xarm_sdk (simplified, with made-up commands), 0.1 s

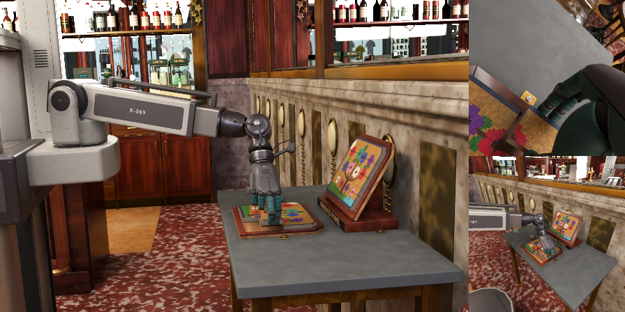R 537 -273 48, 2 17 -99, -8 -98 -17, 40, tips 15 17 122, 24 71 123, 6 71 123, -8 28 64, -17 31 56. Base. Camera 252 -1477 410, 16 97 -16, 99 -17 -4
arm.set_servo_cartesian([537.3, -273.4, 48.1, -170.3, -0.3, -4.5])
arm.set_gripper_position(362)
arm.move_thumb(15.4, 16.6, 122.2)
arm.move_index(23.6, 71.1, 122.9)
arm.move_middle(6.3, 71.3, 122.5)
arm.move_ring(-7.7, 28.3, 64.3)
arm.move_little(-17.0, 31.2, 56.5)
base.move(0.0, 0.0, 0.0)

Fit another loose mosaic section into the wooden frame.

arm.set_servo_cartesian([537.0, -272.0, 46.3, -170.3, -0.3, -4.5])
arm.set_gripper_position(227)
arm.move_thumb(17.0, 37.7, 117.1)
arm.move_index(22.5, 58.9, 120.2)
arm.move_middle(5.5, 62.0, 119.7)
arm.move_ring(-7.9, 28.4, 63.9)
arm.move_little(-16.6, 31.3, 57.2)
